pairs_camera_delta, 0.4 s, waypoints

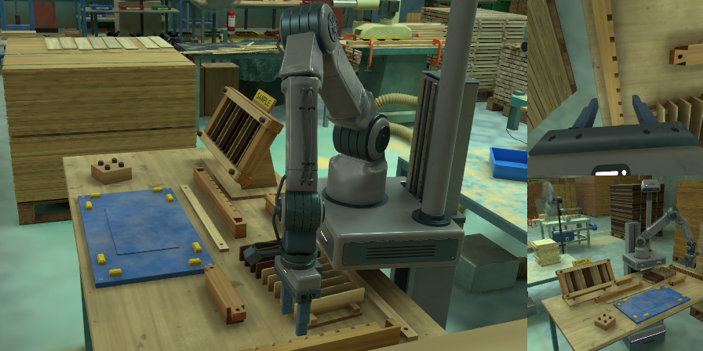R 57 270 1148, -4 93 36, -34 -35 87, 62. Base. Camera 754, 4 -94 -35

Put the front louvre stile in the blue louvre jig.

position x=-2 y=+65 z=+21 rotation rx=-0.5 ry=-2.1 rz=-0.5 | base forward=+0 left=+0 turn_left=+0.0
